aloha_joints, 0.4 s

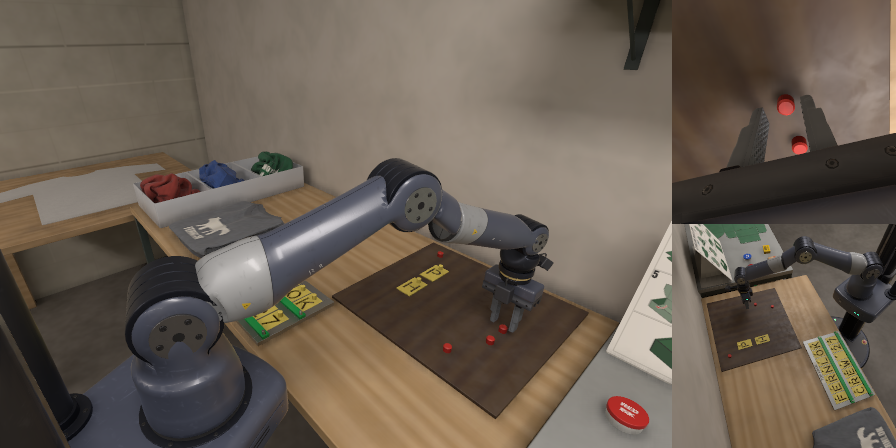R joints 39 79 31 0 70 -15, 567 -419 39, 0 0 -100, -41 -91 0, 34. Torso joints 549. Base. Camera -200 -370 625, 80 40 -45, 44 -90 -1
[0.689, 1.372, 0.547, -0.004, 1.222, -0.261, 0.31, 0.549, 0.000, 0.000, 0.000]

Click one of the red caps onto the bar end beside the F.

[0.690, 1.398, 0.532, -0.004, 1.211, -0.261, 0.31, 0.549, 0.000, 0.000, 0.000]
